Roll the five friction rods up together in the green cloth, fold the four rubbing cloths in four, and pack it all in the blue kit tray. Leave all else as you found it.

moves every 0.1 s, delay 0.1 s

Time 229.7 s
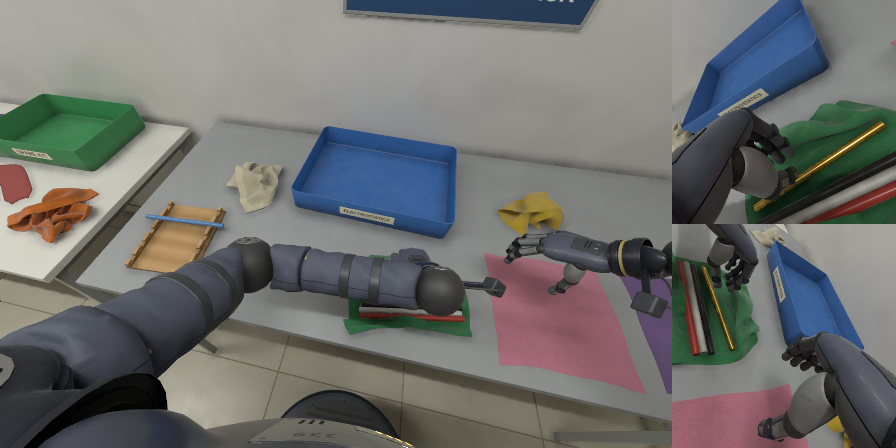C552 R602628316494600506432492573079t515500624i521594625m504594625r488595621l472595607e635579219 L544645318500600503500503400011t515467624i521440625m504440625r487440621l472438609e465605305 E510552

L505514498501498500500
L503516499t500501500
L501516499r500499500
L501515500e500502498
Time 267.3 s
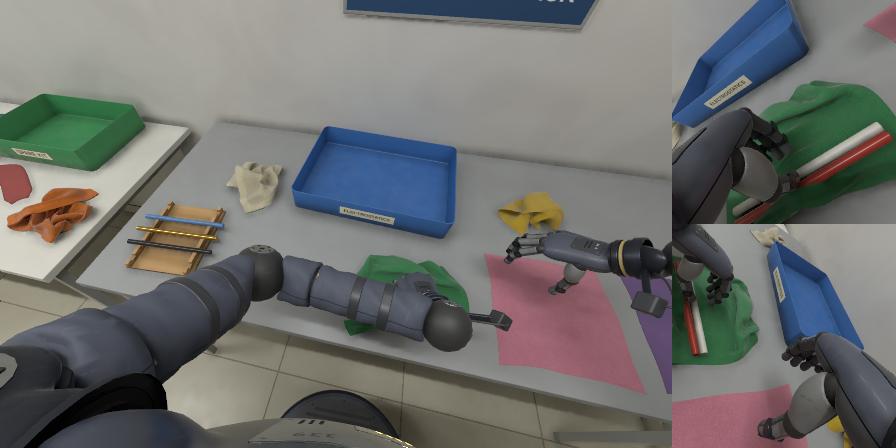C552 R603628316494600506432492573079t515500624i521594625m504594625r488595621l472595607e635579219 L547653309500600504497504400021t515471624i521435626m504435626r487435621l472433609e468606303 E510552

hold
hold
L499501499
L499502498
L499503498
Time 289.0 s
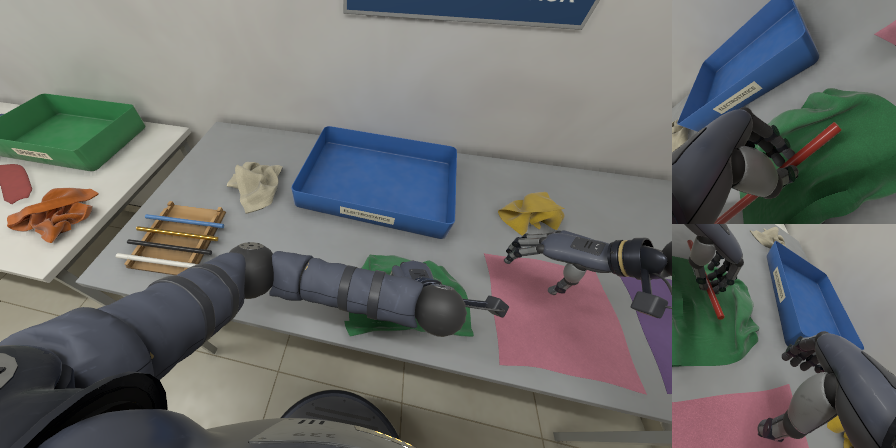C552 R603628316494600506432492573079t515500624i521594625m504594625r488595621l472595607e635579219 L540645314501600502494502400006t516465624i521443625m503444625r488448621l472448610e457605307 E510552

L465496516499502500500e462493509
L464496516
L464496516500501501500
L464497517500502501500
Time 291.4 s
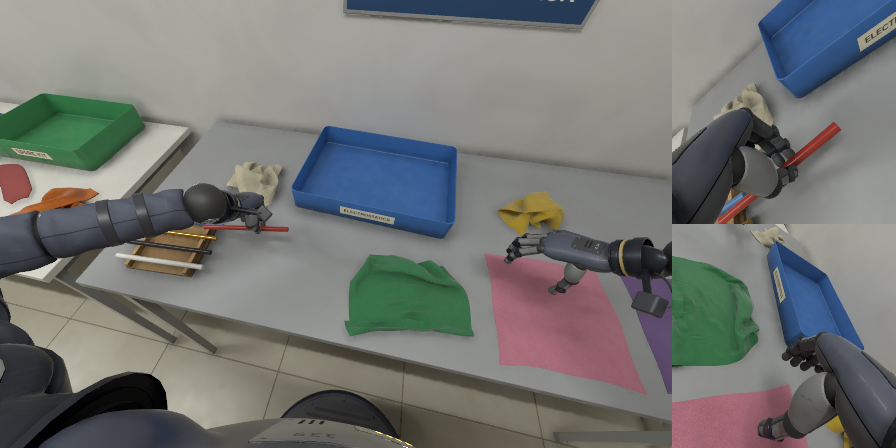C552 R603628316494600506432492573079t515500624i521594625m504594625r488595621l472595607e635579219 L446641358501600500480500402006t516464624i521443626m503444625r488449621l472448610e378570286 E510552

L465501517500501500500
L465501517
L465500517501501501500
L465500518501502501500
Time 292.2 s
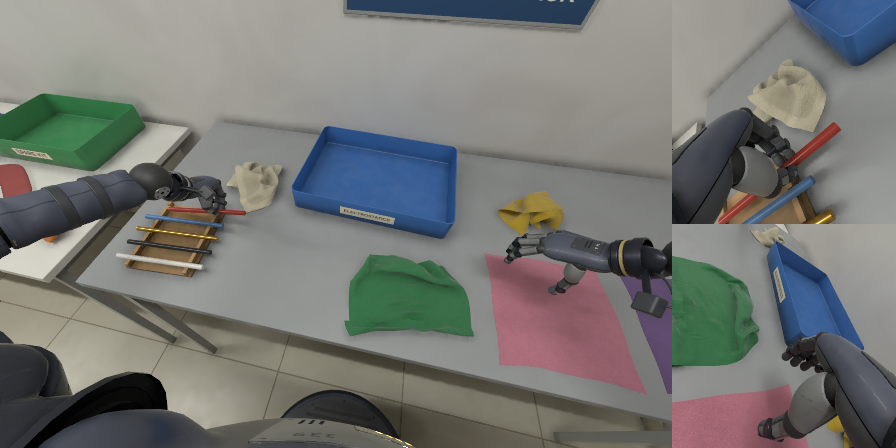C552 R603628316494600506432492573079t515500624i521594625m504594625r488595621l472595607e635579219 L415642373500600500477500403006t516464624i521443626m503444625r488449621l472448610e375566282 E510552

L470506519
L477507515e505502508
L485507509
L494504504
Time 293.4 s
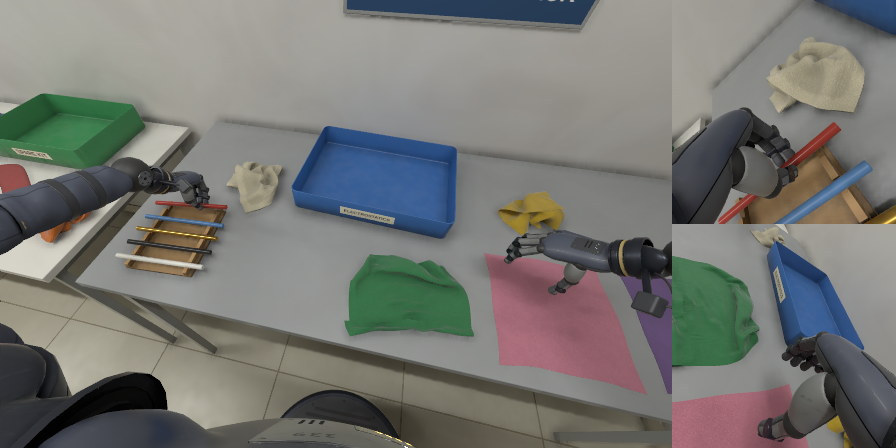C552 R603628316494600506432492573079t515500624i521594625m504594625r488595621l472595607e635579219 L403647380500600500475500403006t516464624i521443626m503444625r488449621l472448610e377569286 E510552

L499509500
L500509500500502500500
L500507500
L500505500t502481493i499514494m500505497
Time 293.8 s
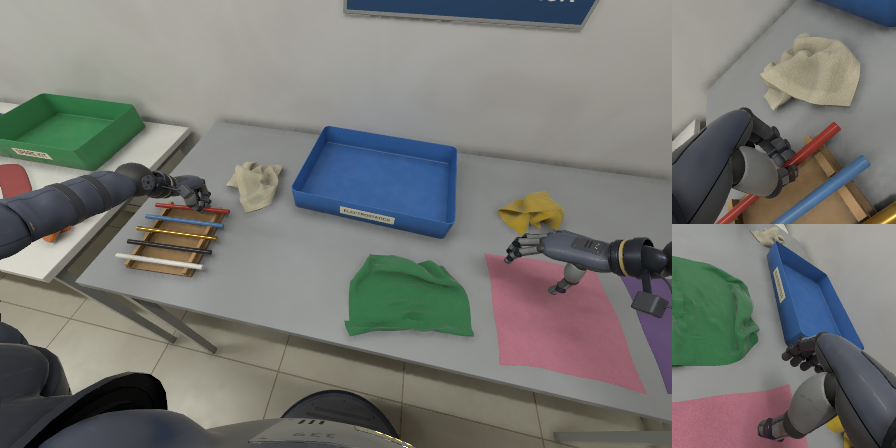C552 R603628316494600506432492573079t515500624i521594625m504594625r488595621l472595607e635579219 L403651381500600500472500404000t517459622i521447625m504447625r488450621l472448610e378570287 E510552

Lt500491497i500507497m500503498l500501500
Lt500498500i500503499m500501500r500499500
Lt500500501i500502500m500500501
Lt500499500
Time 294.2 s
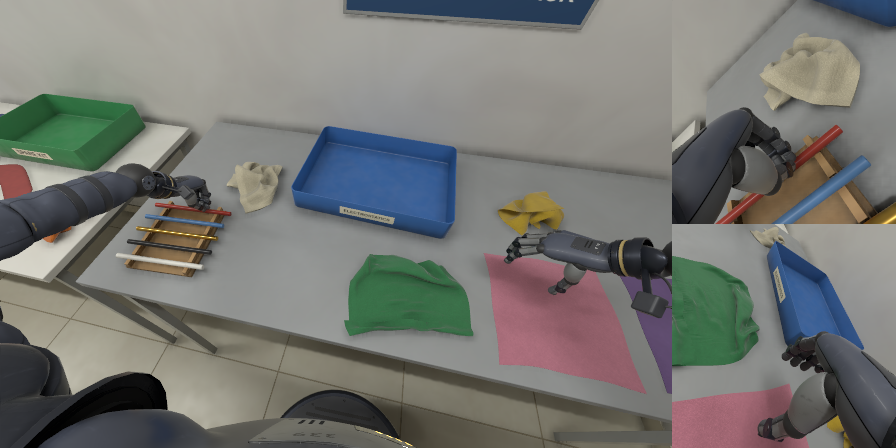C552 R603628316494600506432492573079t515500624i521594625m504594625r488595621l472595607e635579220 L403651381500600501472501404000t516459623i521448625m504448625r488449621l472449610e378570287 E510552

Li500502499r500499501
L499505499499500501500t500502500i500499499m500497500r500496501l500496500
L499507499t499508501i500492500m500492500r500491501l499491500
Lt499512502i500489501m500489501r500489500l500485500
L500505499499500500500t499512502i500489501r500491500l500489500
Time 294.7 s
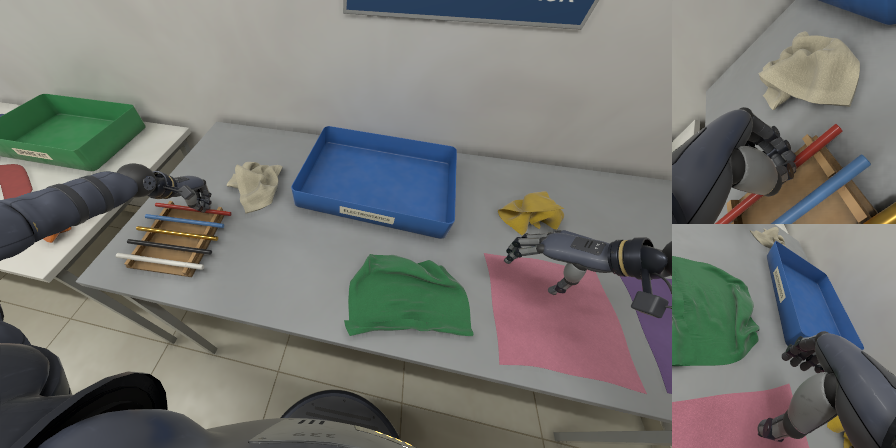C552 R602628316494600506432492573079t515500624i521594625m504594625r488595621l472595607e635579220 L402651381500600500472500404005t515462623i521443625m504442625r488442622l472443610e378571288 E510552

Lt500509501m500495500r500494500l500493500
Lt500503500l501497500
hold
L500499500t500499500
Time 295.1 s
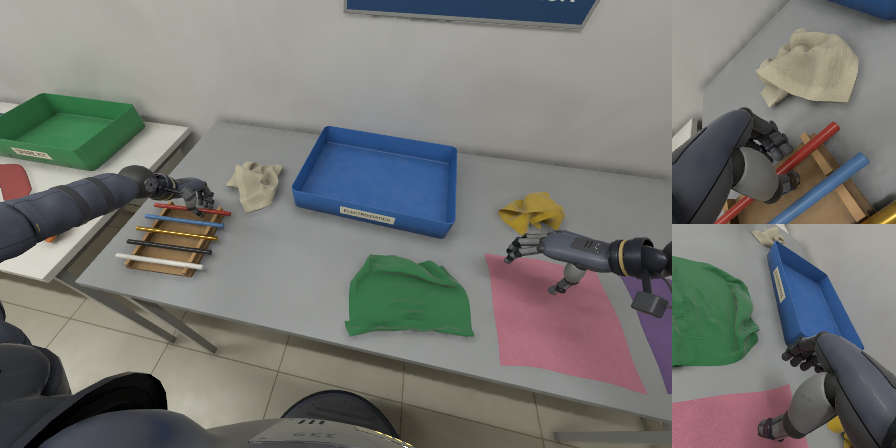C552 R603628316494600506432492573079t515500624i521594625m504594625r488595621l472595607e635579219 L403652380500600499472499404022t515472624i521435625m504435625r488435622l472433610e379571287 E510552

L500493500m500499500r500499500l500499500
R498500499500499500500 L500481500
R495500497499497499500 L501470499500502500500t500503500i500497500m500497500r500497500l500497500
R493501495499495499500 L503466497501506500500
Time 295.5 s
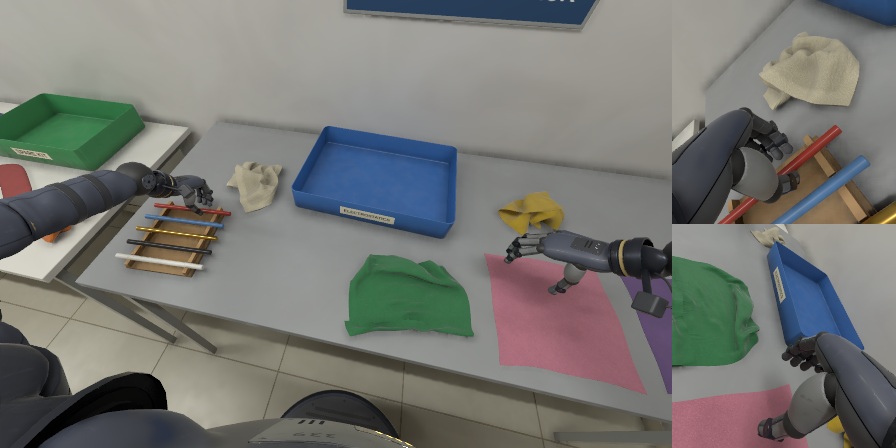C552 R602628315494600506431492572079t515500624i521594625m504594625r488595621l472595607e635579219 L403647380500600499472499404022t515472625i521435625m504434625r488434622l472432610e377568286 E510552

R491501494499494499500 L511469491501510499500t500505500i500495500m500496500r500496500l500495500
R488502492499492499500 L523478482500514499500i500497500
R487503493499492499500 L532485476499515500500t500504500i500496500m500496500r500496500l500496500
R487504494499493500500 L537489472500514500500
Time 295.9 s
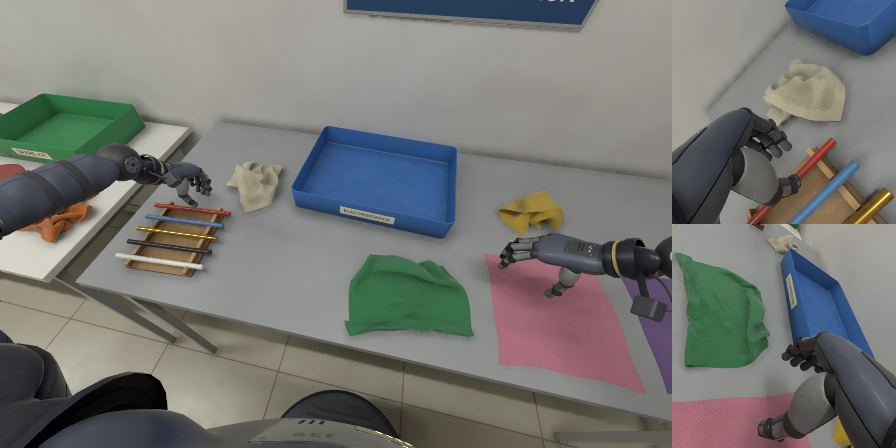C552 R598628313496600504424494564079t515500624i521594625m504594625r488595621l472595607e635580220 L410635375500600500456500410032t515477625i521430625m504430625r488429622l472427610e374564281 E510552

R488503494500494500500i500499500r500499500 L539492471500513500500t500503500i500497500m500496500r500496500l500497500
R489503494500494500500 L540494470499512500500r500498500e496492494
R490504494500494500500 L540494470499511499500t500503500i500497500m500497500r500497500l500497500
R490504495499495500500 L539495471500511499500
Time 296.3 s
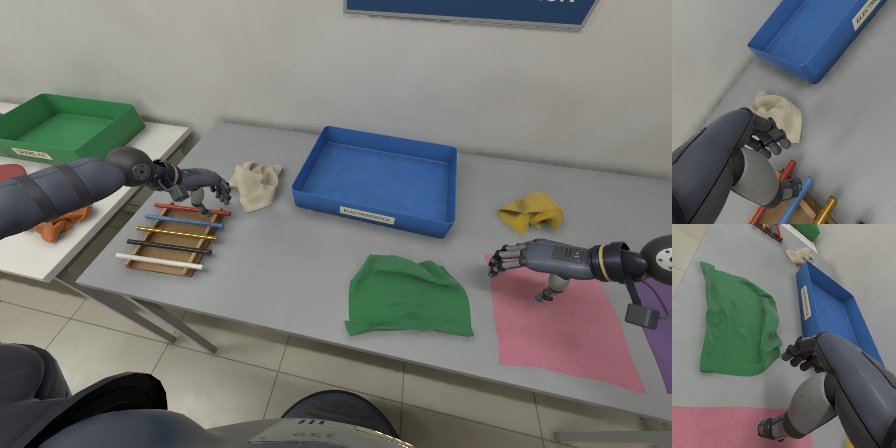C552 R593630310496600503418495557079t515500624i521594625m504594625r488594621l472595607e634582221 L427632363499600500440500420039t515480624i521426625m504426625r488425622l472424610e372562279 E510552

R489504495499495499500m500499500 L539497470500511500500t500504500i500497500m500497500r500497500l500497499
R489503496500495499500 L540497470500510500500
R489504495500495500500 L540498471499511499500t501504500i500497500m500497500r500497500l500497500
R490504495500494500500 L540499471499512499500
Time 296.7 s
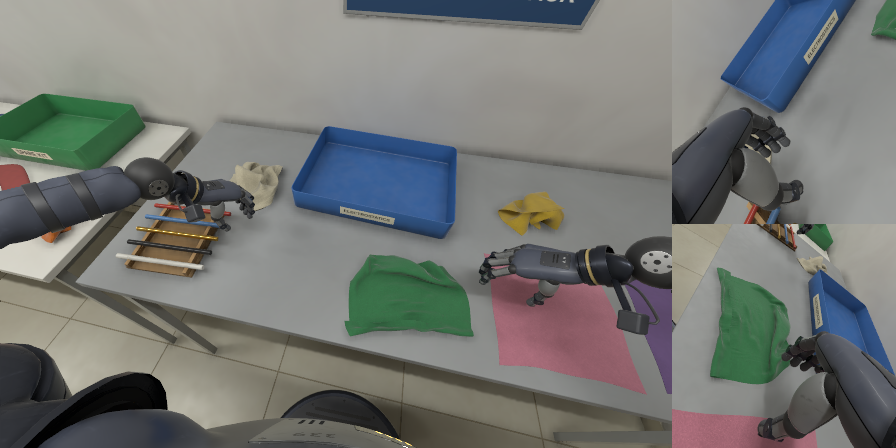C552 R588632308497600502414496550079t515500624i521594625m504594625r488594621l472595607e634584222 L444631350500600501428500430046t514484624i521423625m504422625r488422622l472420609e372563279 E510552

R490505495499494499500t500501500l500499500 L540500471500512500500t500503500i500496500m500497500r500496500l500497500
R489505496499494499500 L541500470500512500500
R488505495500494500500l501499501 L540502471500512500500t500503500i500497500m500497500r500497500l500496500
R488506495500494500500l501498501 L540503471500512500500i500498500r500498500
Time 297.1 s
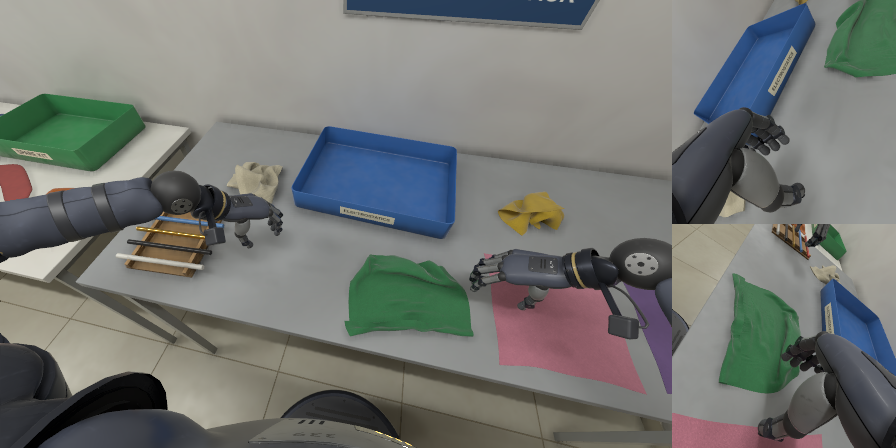C552 R583634306497600501409497542078t515500625i521594625m504594625r488594621l472594607e632587223 L462630337500600500417500445053t515487625i521419625m504419625r488418622l472417609e376566284 E510552

R488507495500494499500i500499500r500499500l500500501 L540504471499512500500t500504500i500497500m500496500r500497500l500497500e514510520
R489506496500495499500 L540505471499512500500
R489507496500495500500 L539506472500511500500t500504500i500497500m501496500r500496500l500497500
R489508496500494500500 L539508472500511499500
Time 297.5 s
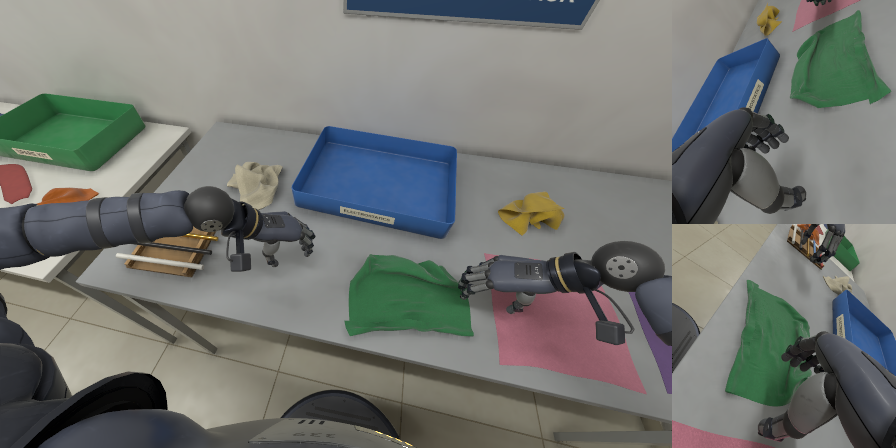C552 R578637304498600501406498535077t515501625i521593625m504594625r488594621l472593608e631589225 L479632325500600500408500461060t515491625i521416625m504415625r488415622l472413609e383572293 E510552

R489508496500494500500m500499500 L539509472500512499500t500503500i500496500m500497500r500497500l501500500
R489508496499494499500 L540510471500512500500i500497500l501499500
R490508496499495499500 L540512471500511500500t500503500i500497500m500497500r500497500l500497499
R490508496500495500500 L539513473500511500500i500498500
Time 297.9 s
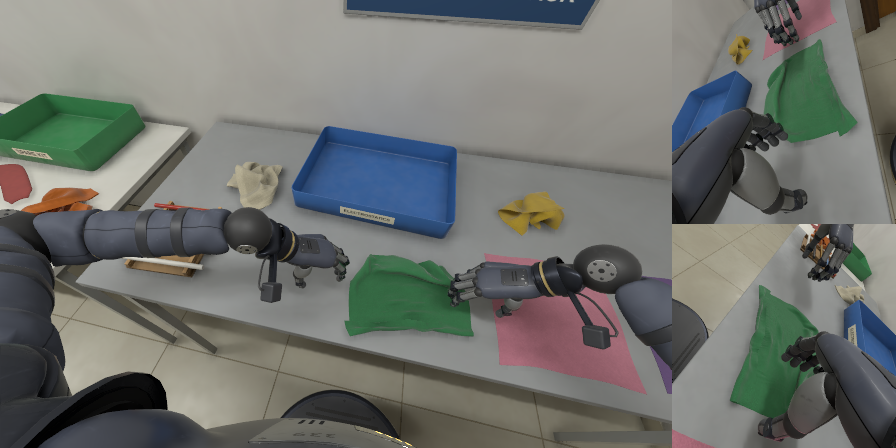C552 R574640302499600500403499526077t515501625i521593625m504593625r488594621l473592608e629593227 L497637312500600500403500477067t515494625i521412625m504412625r488412622l473410609e396582302 E510552

R490509496500495500500t500501500 L538514473500511500500t500504500i500497500m500497500r500497500l500497499e536519517
R489509496500494499500 L538515473500511500500
R491508497500495499500 L533513477500510499500i500498500m500498500r500498500l500498499
R494506498500497500500 L524510483500507499500
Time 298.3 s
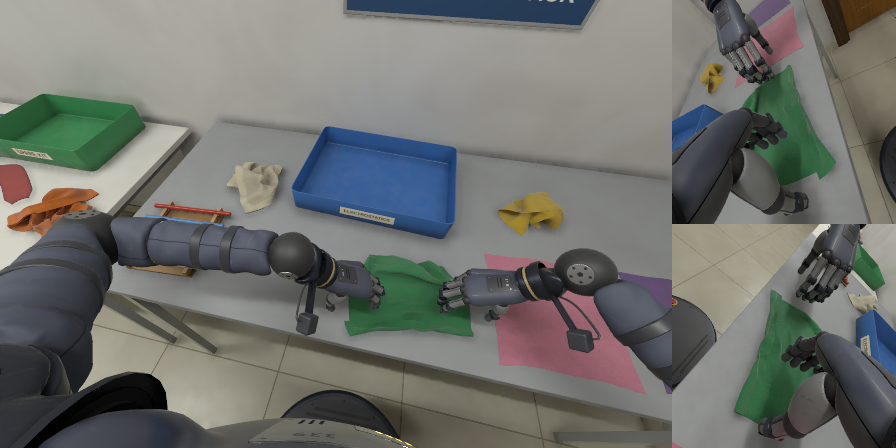C552 R569644300500600500402500518076t515501625i521593625m504593625r488594621l473592608e627596228 L513643301500600500400500494074t515498625i521409625m504409625r488409622l472407608e412590308 E510552

R496503499500498500500 L513506490500504500500t500501500
hold
hold
L500499500
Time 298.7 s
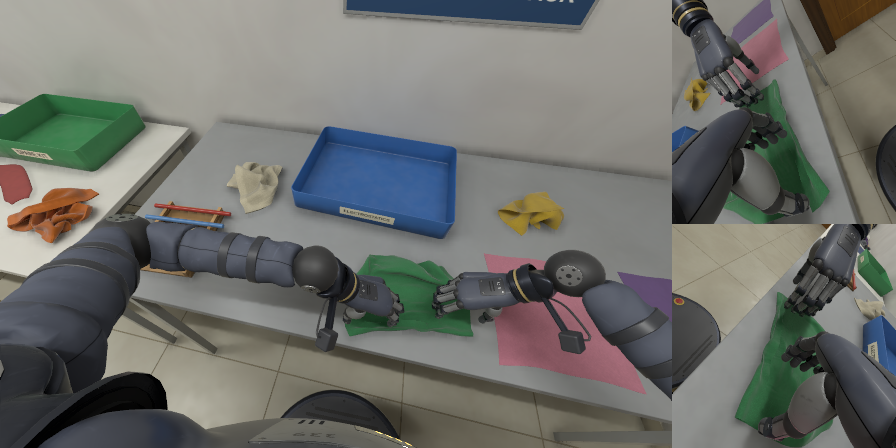C552 R568646300500600500401500515076t515501625i521593625m504593625r488594621l472592608e626597229 L518645297500600500400500499076t515499625i521408626m504408625r488408622l473409608e415592309 E510552

hold
R500502501 L500502501
R499506504 L500507504500501499500
R498511507500499500500 L500511507
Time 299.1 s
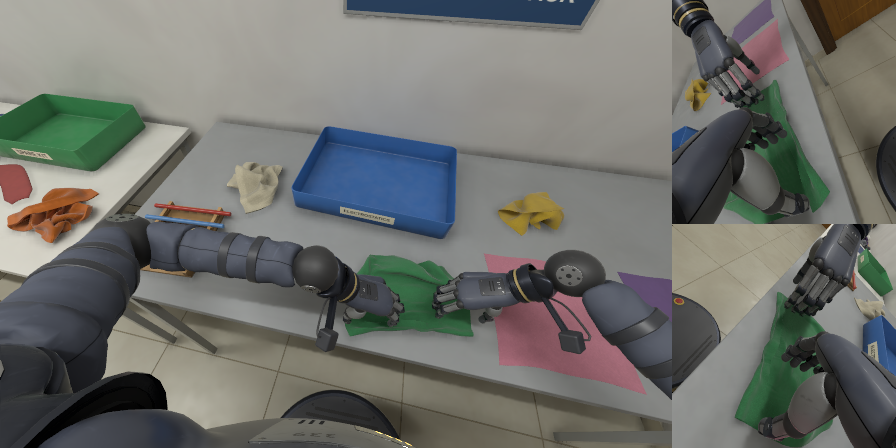C552 R568646300500600500401500516076t515501625i521593625m504593625r488594621l473592608e626598230 L518646298500600500400500499076t515499625i521408626m504408625r488408622l473409608e415592309 E510552

R497515509500498500500 L499515509500502500500
R497516510500497500500 L500517509
R497517509 L501518509500502500500
R497514508500498500500 L500515508500502500500
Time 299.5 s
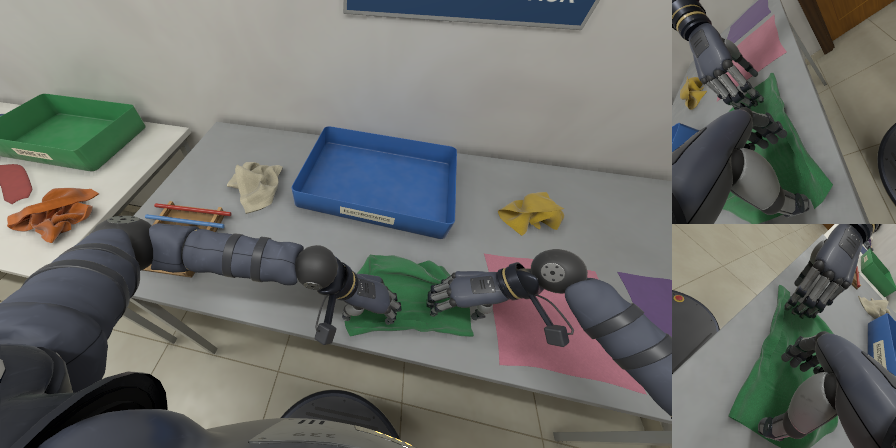C552 R567653304500600500401500512076t515501625i521593625m504593625r488594621l472592608e622602233 L519653301500600500400500501076t515499625i521408626m504408625r488408622l473409608e416593309 E510552

R497510506 L500510506500502500500
R498506503 L500506504
hold
hold
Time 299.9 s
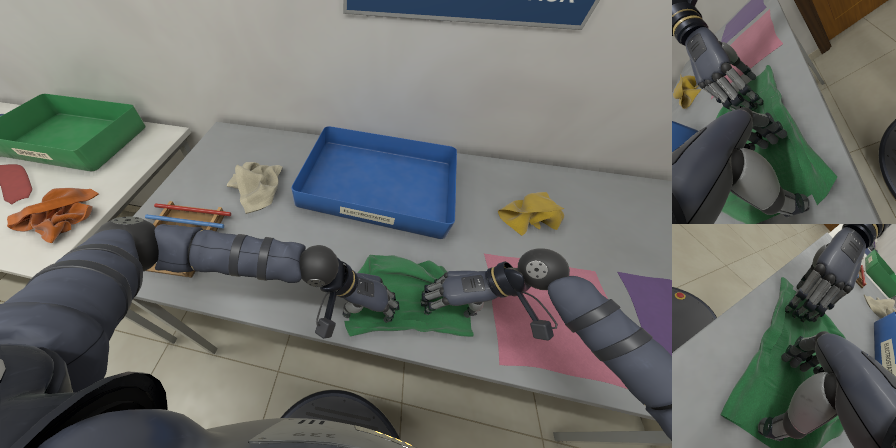C552 R566657306500600500401500511076t515501625i521593625m504593625r488594621l472592608e621604235 L519657304500600500400500504076t515499625i521408626m504408625r488408622l473409608e416594309 E510552

hold
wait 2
R500501501 L500501500
R500502500 L500503500
R500503500 L500504500
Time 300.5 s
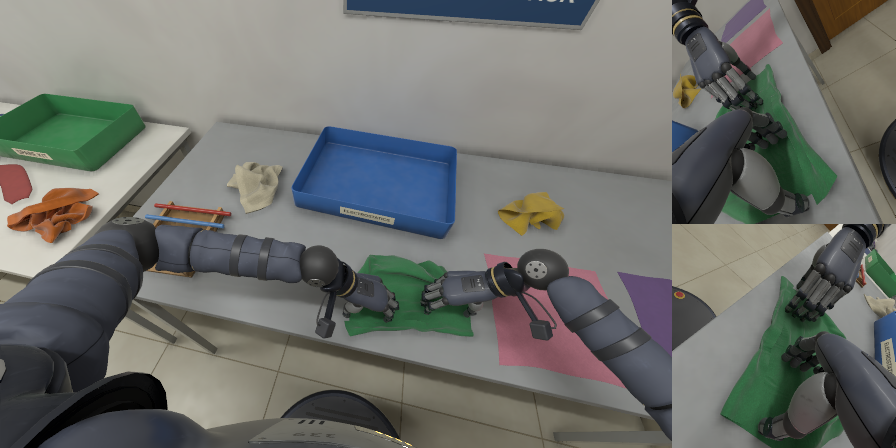C552 R566657306500600500401500511076t515501625i521593625m504593625r488594621l472592608e620604235 L519657304500600500400500504076t515499625i521408626m504408625r488408622l473409608e416594309 E510552

R500503500 L500504499
L500504499
R500502500500500500500i500499500r499497500l500499500 L499504500r500502500l499499500
Rt500508500i500495500m500498500r499493500l500496501 L499504500t500494500i500503500m500502500r500506500l500503501
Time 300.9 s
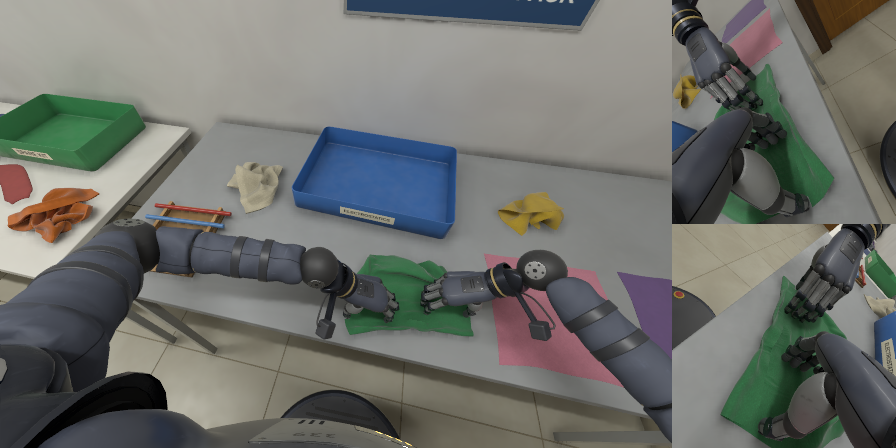C552 R566658307500600500401500511076t515501625i521593625m504592625r488593621l473591608e621605235 L519658304501600500400501504076t515499625i521408625m504408625r488408622l473409609e417594309 E510552

Rt500517500i500491501m500495500r500494500 Lt501485500i500508500m500504500
R500503500t501522499i500489500m500493500r500495500l499499500 Lt501476499i500512500m500507500
Rt500515499i500492500m500493500r500495500l499499499 Lt501478499i500512500m500508500r500504500l500503500
Rt500507499i500493499m500493500r500492500l499496499 L500504500t501486499i500509500m500508500r500507500l500507500
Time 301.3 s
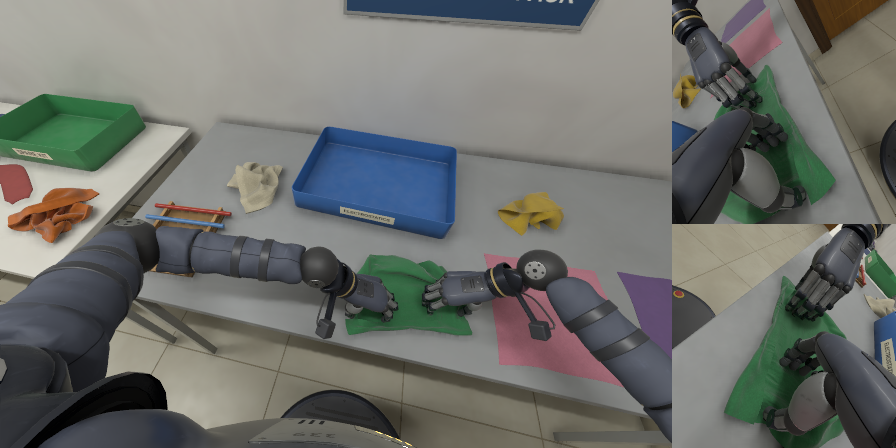C551 R566658307500600500401500511049t516520624i521583625m504586625r487585621l473583611e621605236 L519658304501600500400501504051t515482624i521417625m504415625r488414622l473413610e417594309 E510552

R500502500i500494500m500494500r500492500l499497499 L501504500i500508500m500507500r500508500l499506500
R500502500t500497500i500497500m500497500r500497500l500497499 L501504500t500503500i500503500m500502500r500503500l499502500
R499502500t500493501i500501500m499500500r500502500l500504499 L501504500t499508500i500501500m500499500r500499500l500499500
R499502500t500488501i500505500m500504500r500507500l501505500 Lt499514501i500495500m500494500r500493500l501497500
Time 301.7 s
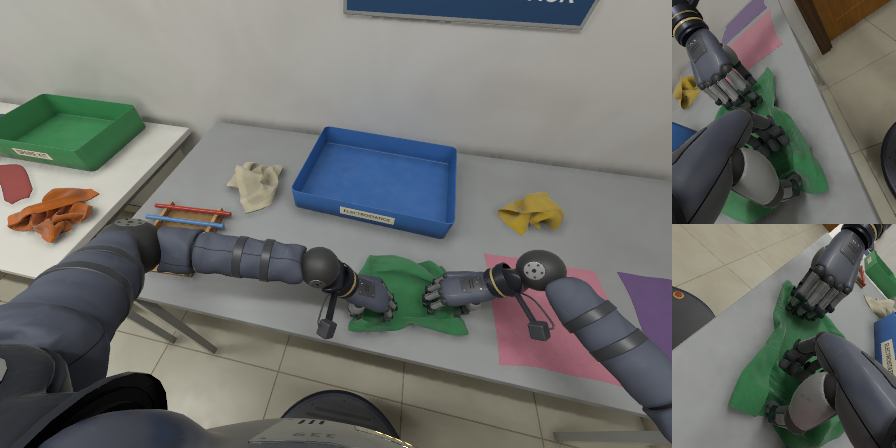C552 R565658307500600500401500511047t515519624i521580625m504582625r487579621l473581610e620605235 L520658304501600500400501504044t516479624i521421625m504420625r488420622l472418610e417594309 E510552

R498502500t500491500i500503500m500502500r500504500l500505499 L500504500t499510500i500497500m500498500r500497500l500498500
Rt500492500i500502500r500502500l500503499 L501504500t500510500i500495500m500498500r500498500l500497500
R499502501t500497500i500498500m500498500r500499500l500500499 L501504501t500507500i500498500m500501500r500501500l500500499
R498503501m500498501l500499500 L501504501
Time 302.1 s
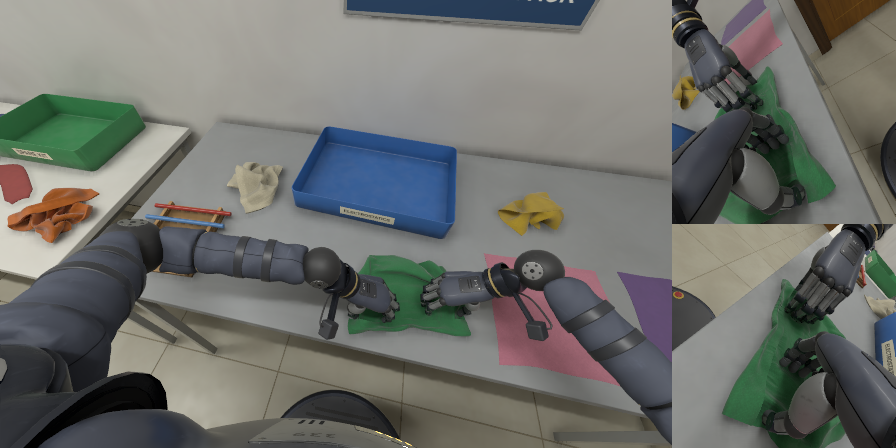C552 R564658307500600500401500511059t515509624i521583625m504583625r487584621l473586609e620605236 L520658304501600500400501504058t515490624i521418625m504417625r488416622l473415609e418595309 E510552

Rt500506500i500498500m500500501r500495500l500495500 L501504501t500498501i500501501m500502501r500503500l500502500
R499503500t500515499i500495500m500499500 L501504501t500490500i500504500m500501500r500506500l500505500
R499503500t501522497i500491499m500497499r500496500l500496500 L501504501t501481499i500508500m500503500
R498503500t502523496i500489499m500494499r500496500l500497500 L501504501t501475496i500511499m500505499
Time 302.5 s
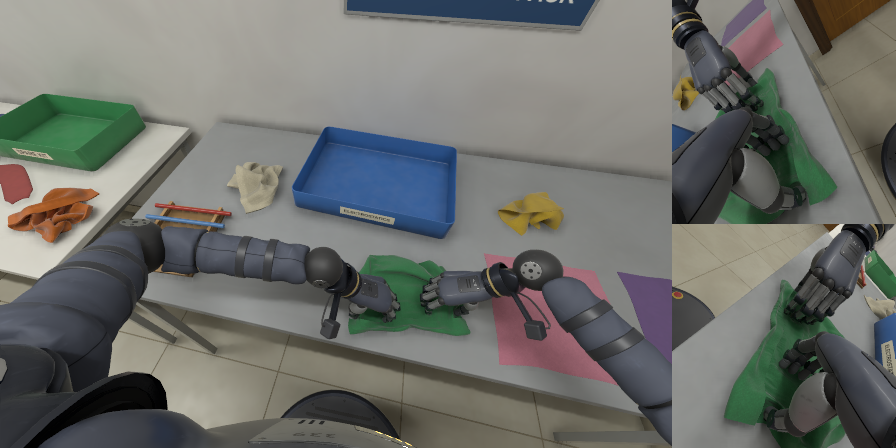C552 R564658307500600500401500511042t515522623i521578625m504580625r487579621l473580609e620605236 L521658304501600500400501504049t515485624i521421625m504419625r488422622l473420609e419595309 E510552

R498503501t501517497i500489499m500493500r500494500l500495500 L501504500t501478496i500512499m500506499r500504500l500503500
R499503500t500506499m500494500r500493500l500494500 L501504500i500510498m500507499r500507500l500506500
R499503500t499499501m500496500r500494500l500494500 L501503500t500497500i500506499m500505500r500507500l500507500
Rt499493502i500498500m500499500r500498500l500498500 Lt500504501i500501500m500502500r500503500l500503500
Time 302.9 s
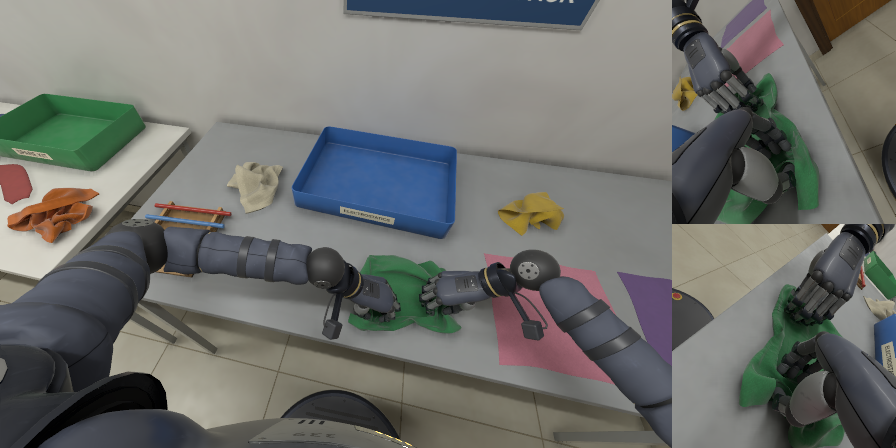C552 R563658307499600500401499511020t516536621i521570624m504573624r487571621l473574609e619606236 L522658304501600500400501504019t516464621i521432624m504428624r488428622l473426609e420595309 E510552

R500503500t499489503i500502501m500500501r500502500l500501500 L501503500t499511503i500497501m500500501r500499500l500499500
R500503500t499487503i500504501m500501501r500503500l500503500 L501504500t499514503i500494502m500499501r500497500l500497500
R499503500i500503501m500500501r500501500l500501500 L501504501t499510502i500495502m500500501r500499500l500499500
R498503500t500492502m500499501 L501504501t500508501m500500501
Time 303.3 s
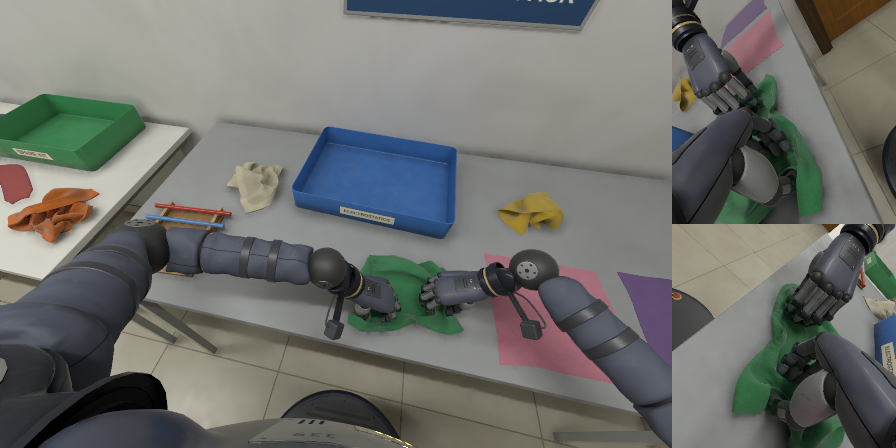C551 R562658307500600500401500511031t515526624i521572625m504573625r487573621l472575609e619606237 L523658304501600500400501504030t515474624i521431625m504428625r488427622l473425609e420595310 E510552

Rt500496501i500499500m500497500r500498500l500498500 Lt500503501i500499501m500502501r500502500l500502500
R499504500t501504500i500497500m500499500r500494500l500494500 L501504501t500495500i500501500m500501500r500506500l500506500
R499504500t501512498i500494499m500498499 L501504501t501488498i500504499m500501499
Rt502519495i500491498m500497499r500496500l500496500 L502504501t501479495i500508498m500504499l500504500
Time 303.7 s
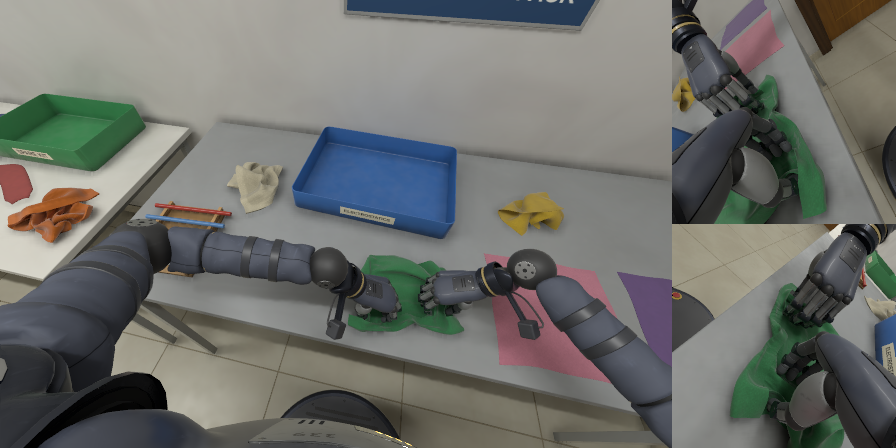C551 R561658307500600500401500511027t515528624i521569625m504570625r487568622l472570609e619606237 L523658304501600500400501504026t515473624i521433625m504430625r488432622l472430609e421596310 E510552

R499503500t502520494i500490498m500495499r500497500l500497500 Lt502481494i500509498m500505499r500502500l500502500
R498502500i500492498m500495499r500497500l500497500 L501502501t501488496i500507499m500504499r500503500l500502500
R498502500r500497500l500497500 L501502500t500494498i500505499m500503499r500504500l500503500
R499502500t500503500i500495499m500497500r500497500l500497500 L501503500m500503500l500503500
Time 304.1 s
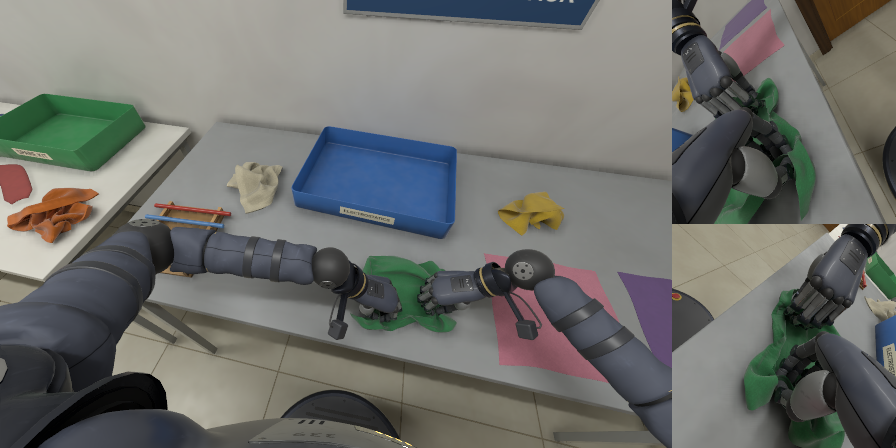C552 R560658307500600500401500511001t517546619i521561623m504564623r487564621l472566609e618607237 L524658303501600500400501504002t517455619i521440623m504435623r488436622l472433609e422596310 E510552

R499502500 L501503500t500497499i500505499m500503500r500503500l500503500
R498503500t500504499i499495499m500498500r500498500l500498500 L501503500t500496499l500503500
Rt500505498i499494499m500497500r500497500l500497500 L501503500t501495499i500505499m500502500r500502500
R498503501t501506498 L501503500i500505499m500502500r500502500l500502500
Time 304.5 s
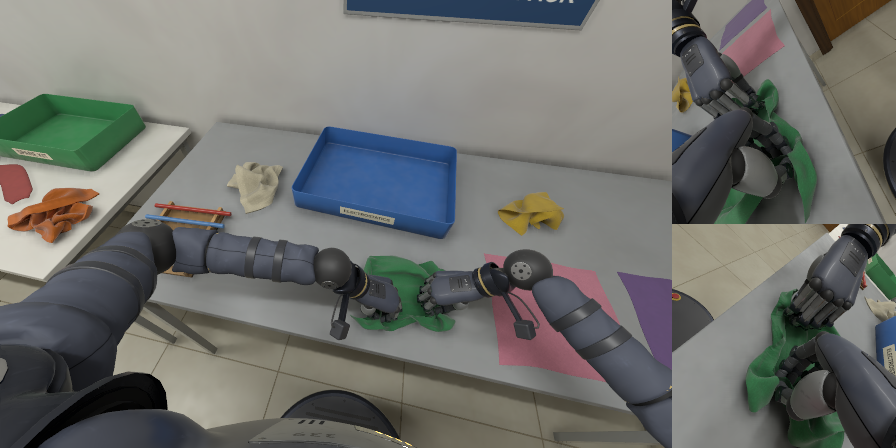C552 R560658307500600500401500511000t516545620i521559623m504561623r487561622l472563609e618607237 L525658304501600500400501504000t516455620i521442623m504438623r488439622l472437609e422596310 E510552

R498503501t501507498i500494499m500498500 L501503501t501493498m500502500l500502500
R498503501t501508497i500494498m500498499r500498500l500498500 L501503501i499506499m500502500r500502500
R498503500t501509497i500493498m500498500 L502504501m500502500l500502500
R498503500m500498500 L502503501t501492497i500507498m500503500r500502500
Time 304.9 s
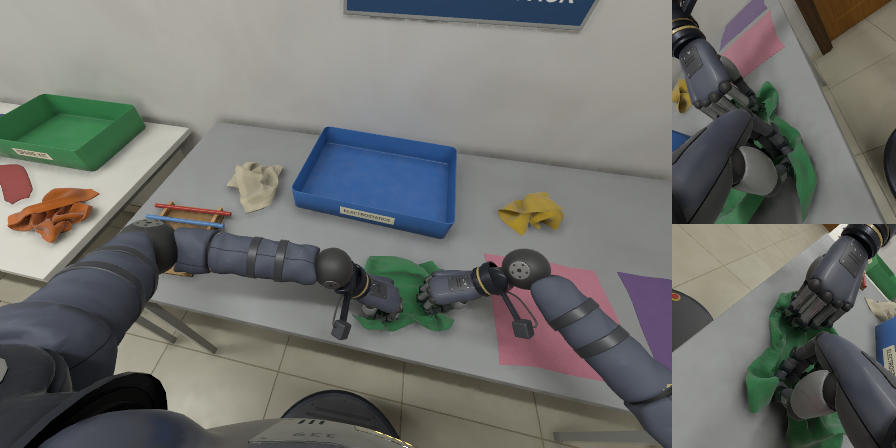C552 R559658308500600500401500511000t516545620i521558624m504559623r487558622l472560609e618607238 L526658303501600500400501504000t516455620i520442624m504440624r488441622l472439609e423596310 E510552

Rr500499500 Lt501491497i500507498l500502500
R499503500r500499500l501499500 Lr500502499
Rt501506498i499494499r500498500 Lt501492497
Rt500504499i499496499l500499500 Lt501494498i500506498l500501500
Rt500503499l500499500 Lt501497499i500505499r500501500
Rt500501500i500498499m500500501l500499500 Lt501499500i500503499m500499500
Rt500499501i500499500m500501501 Lt500500501i499502500
Rt500497502i500500501m500502501 Lt500502501
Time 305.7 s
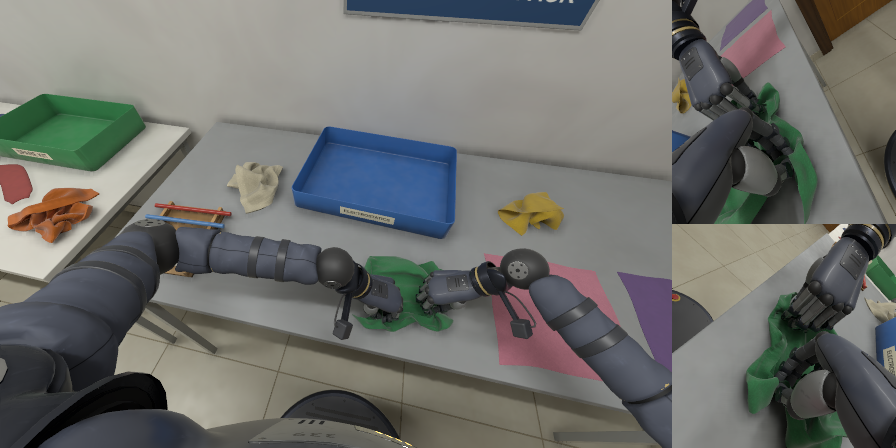C552 R558658308500600500401500511000t515543622i521557624m504558624r487556622l472558609e618607238 L526658304501600500400501504000t515457622i521443624m504440624r488444621l472442609e423596310 E510552

Rt500498501m500502501l500499500 Li500501500
R501502500t501505498i500497499m500499500r500499500 L500502501t501495498i500504499m500502500r500501500l501501500
R501501500t502511496i500494498m500497499r500498500l500498500 L500501501t502490496i500505498m500503499
Rt502511496m500497499l500499500 Li500505498
L499501501500500500500
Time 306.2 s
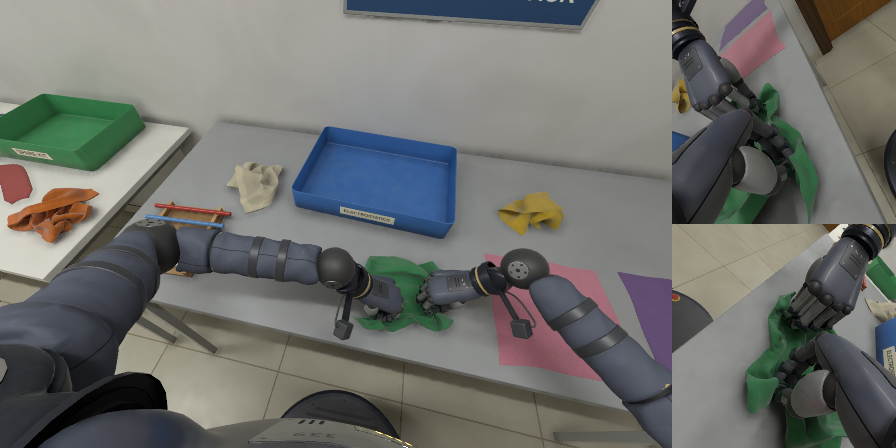C552 R558658307500600500401500511000t515543622i521557624m504557624r487554622l472556609e618607238 L526658303500600500400500504000t515457622i521444624m504442624r488445621l473443609e424596310 E510552

Rt502511496m500498500 Lm500501500
Li499506498
Ri499493498l500499500
Rm500498499r500499500 L500501500
R500500500i500492497 L500500500
R500493500t502512495 L500493501
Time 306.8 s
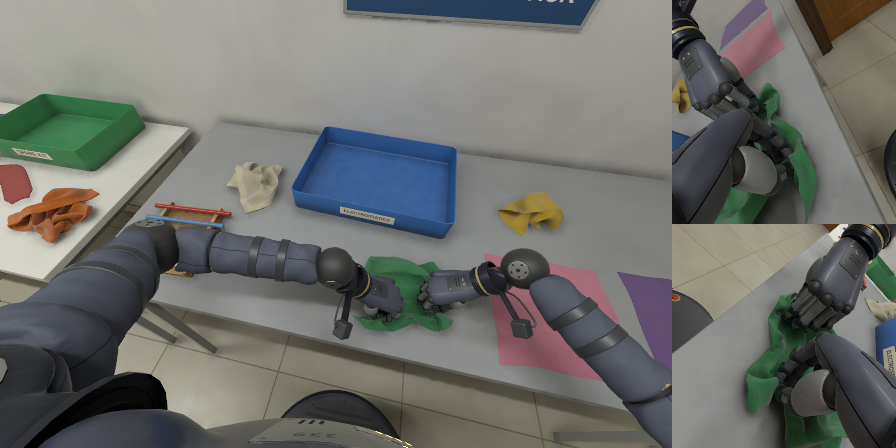C552 R559658307500600500401500511000t515544623i521557625m504556624r487554622l472555609e618607238 L526658303501600500400501504000t515456621i521443624m504443624r488445621l473443609e423596310 E510552

R500484501 L499484502500502500500
R499475502500501500500 L498475504500503501500
R498470504 L498470507500503501500
R498469507500502500500 L498469511500503500500
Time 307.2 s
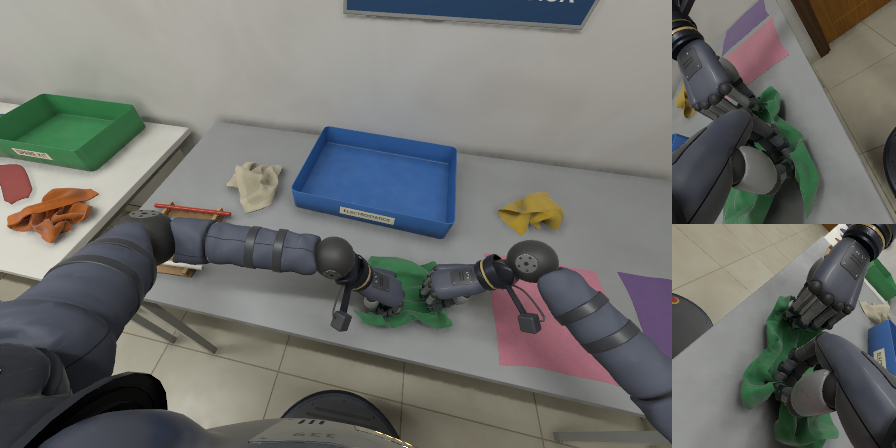C552 R558648308500600500401500512000t515544622i522557625m504556624r487553622l472555609e619605239 L525648305500600500400500507000t515456621i521443624m504443624r488445621l473443609e423591313 E510552

R498470510 L497470515500503500500
R497472513 L496472519500503500500
R495474515500501500500 L496474521500503500500
R495476517500502500500 L496476523500503500500
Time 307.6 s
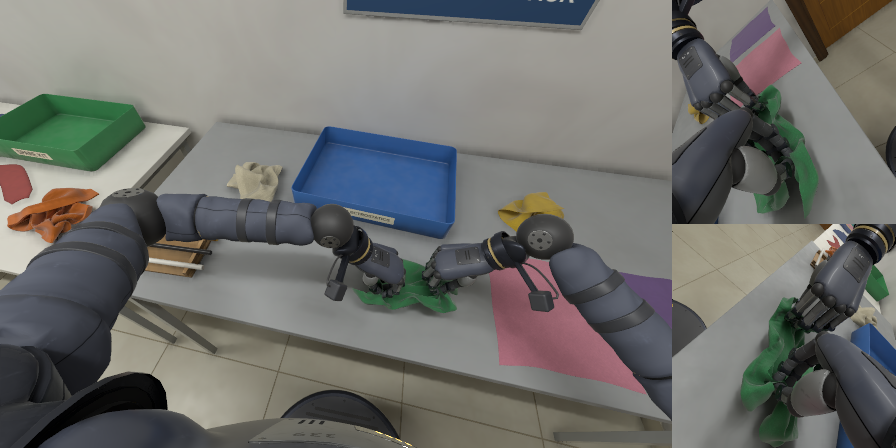C552 R557636313500600500401500514000t515544622i522557625m504556624r487553621l472555609e619603246 L524636313500600500401500512000t515456621i521443624m504443624r488445621l473443609e421582316 E510552

R495477518 L496477524
R495478518499501500500 L496477525499502500500
R495478519500502500500 L495477525500503500500
R495477519 L495477524500503500500
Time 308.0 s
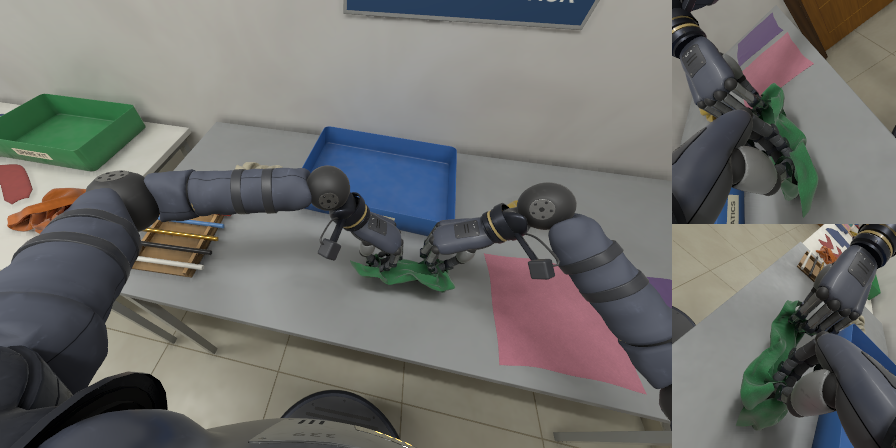C552 R555626321500600500401500517000t515544622i522557625m504556624r487553621l472555609e616601256 L522625323500600500401500516000t515456621i521443624m504443624r488445621l473443609e420576318 E510552

R494476518500502500500 L495477523500502501500
R494476518500502500500 L495477523500502501500
R494476518500502500500 L495476524e500485504
R494477518500503500500 L494477524500501500500e501485504
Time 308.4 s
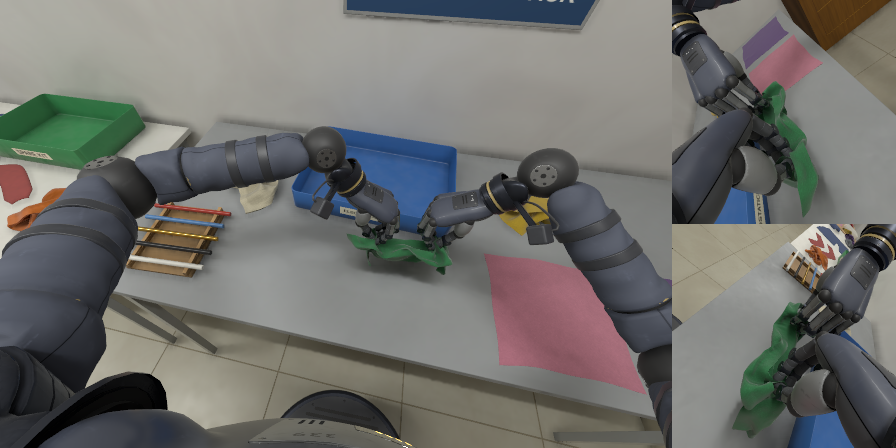C552 R552615329500600500402500519000t515544622i522557625m504556624r487553621l472555609e613597266 L520615334499600500402500518000t515456621i521443624m504443624r488445621l473443609e420570320 E510552

R493477518 L493477524500501500500
R493477519500502500500 L493477523500501500500
R493478519500503500500 L494478523500501500500
R494483515 L495482518500501500500
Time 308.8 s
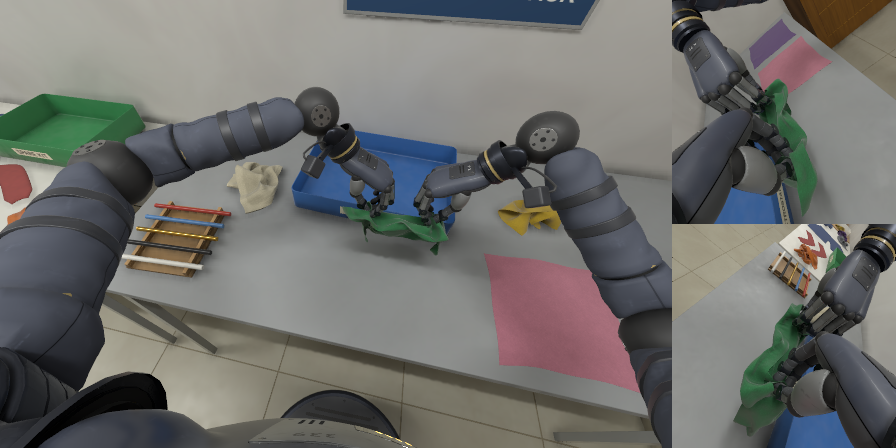C552 R549605338500600499403500523000t515544622i522557625m504556624r487553621l472555609e609593275 L517605344500600500402500520000t515456621i521443624m504443624r488445621l473443609e422565322 E510552

R496488510501501500500 L496489512500501500500
R498494505 L498494506
hold
hold
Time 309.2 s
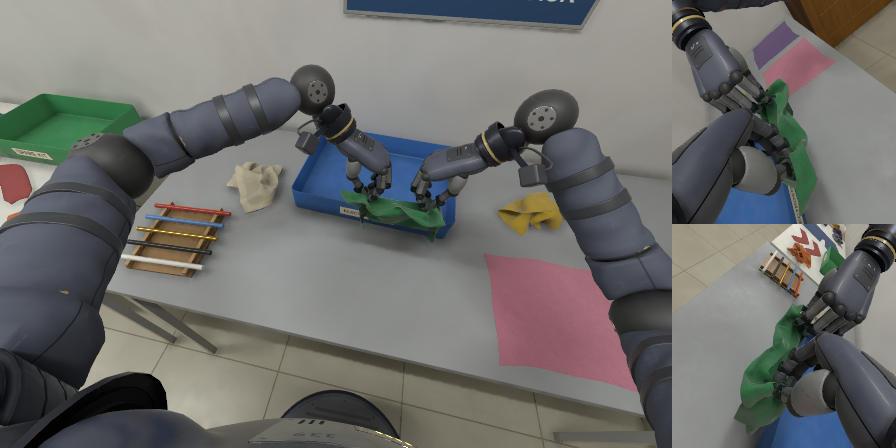C552 R548602340500600500403500524000t515544622i522557625m504556624r487553621l472555609e607591278 L515602347500600500402500521000t515456621i521443624m504443624r488445621l473443609e422564322 E510552

hold
hold
hold
hold
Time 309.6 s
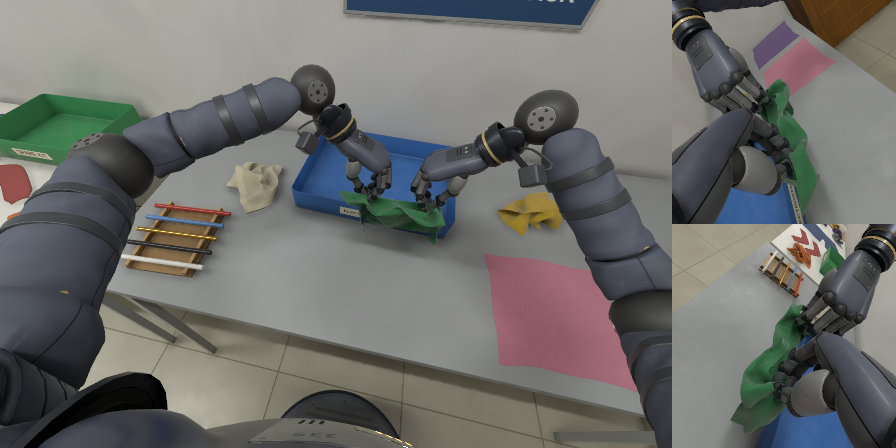C552 R548602340500600500403500524000t515544622i522557625m504556624r487553621l472555609e607591278 L515602347500600500402500521000t515456621i521443624m504443624r488445621l473443609e422564322 E510552

hold
hold
hold
hold
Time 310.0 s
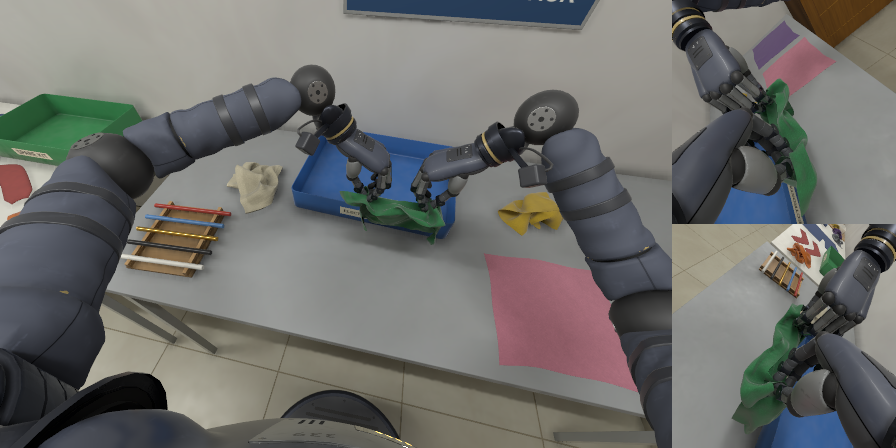C552 R548602340500600500403500524000t515544622i522557625m504556624r487553621l472555609e607591278 L515602347500600500402500521000t515456621i521443624m504443624r488445621l473443609e422564322 E510552

hold
hold
hold
hold
